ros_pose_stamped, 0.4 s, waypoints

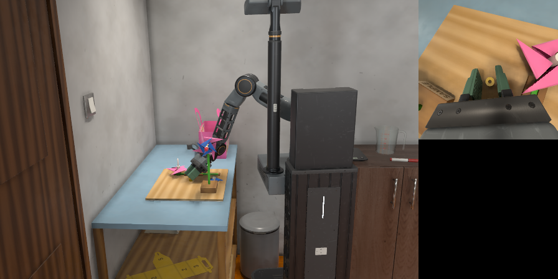R 155 523 43, -32 71 -63, 91 41 1, 29. Base. Camera -1595 466 700, 96 -2 -27, -3 -100 -3
pose: {position: {x: 0.1552, y: 0.5233, z: 0.0434}, orientation: {x: -0.489, y: -0.759, z: -0.236, w: 0.360}}
gripper: {position: 0.0288}
base: {forward: 0.0000, left: 0.0000, turn_left: 0.000}

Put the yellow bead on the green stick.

pose: {position: {x: 0.1551, y: 0.5239, z: 0.0365}, orientation: {x: -0.489, y: -0.759, z: -0.237, w: 0.360}}
gripper: {position: 0.0000}
